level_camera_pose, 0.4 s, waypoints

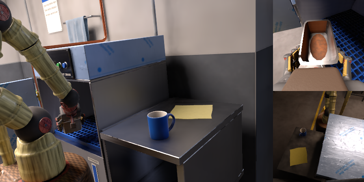R -394 404 1123, -29 67 68, 92 0 39, 102. Camera 1298, -3 23 97, 99 12 0
R402601531471567568592500539102

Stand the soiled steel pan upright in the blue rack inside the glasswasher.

R418610547497567574600501503088
